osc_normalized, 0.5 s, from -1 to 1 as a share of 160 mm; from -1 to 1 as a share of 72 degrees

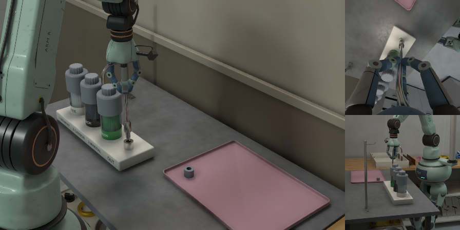R 444 63 1061, 0 -1 -100, -92 40 0, 3, tips 0 -13 146, 5 3 145, -8 5 146. Base. Camera -549 -625 1647, 77 41 -49, 48 -88 0

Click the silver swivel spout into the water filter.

[0.011, 0.000, -0.099, 0.000, 0.000, 0.000, 0.90, 0.000, 0.000, 0.000, 0.007, 0.005, 0.006, 0.000, 0.000, 0.000, 0.000, 0.000, 0.000]
